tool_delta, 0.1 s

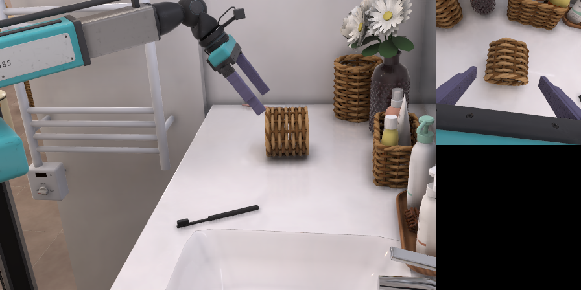R 72 460 1259, 57 82 -9, -15 0 -99, 128. Camera 613, -3 42 91, 100 8 0

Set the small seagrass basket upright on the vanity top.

R520498519502500497500
